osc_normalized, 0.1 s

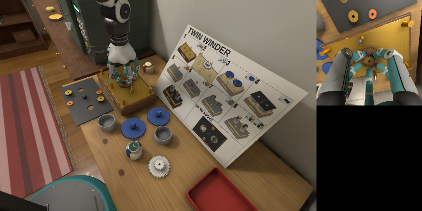R 523 274 82, 0 0 -100, 90 44 0, 42, tips 0 -29 147, 28 -9 147, 17 24 146, -17 23 147, -28 -9 147. Camera 396 -240 505, 33 57 -76, 89 -45 5

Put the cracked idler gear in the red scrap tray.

[0.000, -0.002, -0.016, 0.000, 0.000, 0.000, 0.54, 0.000, 0.019, 0.000, -0.019, 0.007, 0.000, -0.010, -0.013, 0.000, 0.013, -0.020, 0.000, 0.019, 0.001, 0.000]
